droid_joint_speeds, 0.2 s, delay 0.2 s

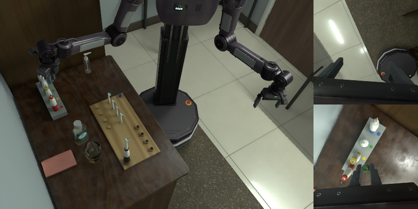R joints 2 18 54 89 12 -102 48, 279 -651 181, -6 -12 -99, -90 43 0, 18. L joints 0 0 37 96 1 -97 -38, 375 457 106, 0 0 -100, 0 -100 0, 110. Torso joints 842. Base. Camera 1217 -239 1256, -59 8 -80, 4 100 7

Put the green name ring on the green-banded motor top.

[0.09, 0.15, 0.15, -0.28, -0.01, 0.11, -0.06, 0.93, 0.00, 0.00, 0.00, 0.00, 0.00, 0.00, 0.00, 0.00, 0.000, 0.000, 0.000, 0.00]
